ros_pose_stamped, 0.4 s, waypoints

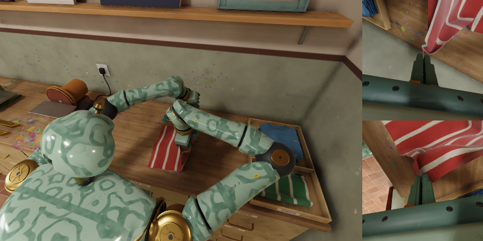R 424 -192 188, 23 -9 -97, 97 -2 24, 3. L 662 -166 199, 47 -40 -79, 7 91 -41, 2. Base. Camera -9 -299 738, 70 23 -68, 30 -95 -1
right_pose: {position: {x: 0.4239, y: -0.1917, z: 0.1884}, orientation: {x: 0.712, y: 0.691, z: 0.054, w: 0.114}}
right_gripper: {position: 0.0025}
left_pose: {position: {x: 0.6618, y: -0.1655, z: 0.1986}, orientation: {x: -0.019, y: 0.945, z: -0.214, w: 0.247}}
left_gripper: {position: 0.0018}
base: {forward: 0.0000, left: 0.0000, turn_left: 0.000}

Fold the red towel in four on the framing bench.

right_pose: {position: {x: 0.4262, y: -0.1956, z: 0.1872}, orientation: {x: 0.716, y: 0.687, z: 0.039, w: 0.121}}
right_gripper: {position: 0.0000}
left_pose: {position: {x: 0.6640, y: -0.1655, z: 0.1980}, orientation: {x: 0.128, y: 0.935, z: -0.177, w: 0.279}}
left_gripper: {position: 0.0000}
base: {forward: 0.0002, left: 0.0000, turn_left: 0.000}
